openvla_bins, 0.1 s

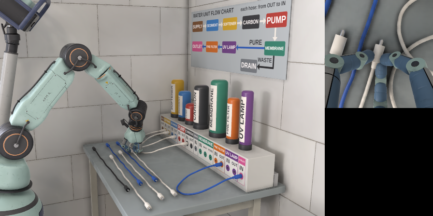R -140 201 1580, -14 75 64, 96 -4 27, 6, tips 0 -16 144, 6 7 144, -5 7 142. Base. Camera 523, 0 -98 -20

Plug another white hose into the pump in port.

128 127 128 128 128 128 37 128 129 127 128 128 127 129 127 127 128 128 128
